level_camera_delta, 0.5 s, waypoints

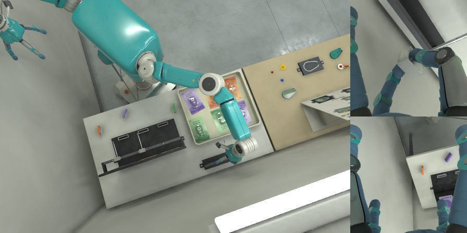R -558 704 385, 0 100 0, 74 0 -67, 126, tips 0 -73 123, 72 0 123, 0 72 123, -72 0 123. L 275 1011 -55, -8 96 -26, -42 21 88, 11, tips 0 13 122, 76 0 122, 0 -11 121, -78 0 121. Base. Camera 1201, 0 99 15, 100 0 0

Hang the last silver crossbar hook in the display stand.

R500500500 L419392538499515515489t500474480i500500500m500535469r503500502 B500500500
